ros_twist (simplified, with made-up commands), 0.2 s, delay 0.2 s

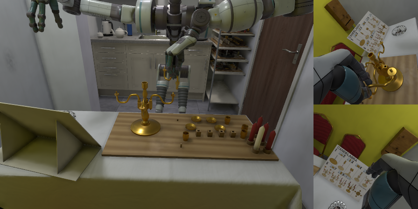R 605 -509 486, 0 0 -100, 100 0 0, 119, tips 21 -14 152, 30 130 154, 6 130 155. L 559 48 291, 5 2 -100, -70 71 -2, 3, tips 22 -46 153, 33 -69 155, 10 -69 154. Base. Camera 1419 96 565, -88 -14 -46, -16 99 1

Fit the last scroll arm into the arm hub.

right_twist: {linear: {x: 0.000, y: 0.000, z: 0.000}, angular: {x: 0.00, y: 0.00, z: 0.00}}
right_gripper: {position: 0.119}
right_thumb: {thumb_x: 0.000, thumb_y: 0.000, thumb_z: 0.000}
right_index: {index_x: 0.000, index_y: 0.000, index_z: 0.000}
right_middle: {middle_x: 0.000, middle_y: 0.000, middle_z: 0.000}
left_twist: {linear: {x: 0.008, y: -0.190, z: -0.050}, angular: {x: 0.10, y: -0.05, z: -1.09}}
left_gripper: {position: 0.000}
left_thumb: {thumb_x: 0.000, thumb_y: 0.000, thumb_z: 0.000}
left_index: {index_x: 0.000, index_y: 0.000, index_z: 0.000}
left_middle: {middle_x: 0.000, middle_y: 0.000, middle_z: 0.000}
cmd_vel: {linear: {x: 0.000, y: 0.000}, angular: {z: 0.00}}
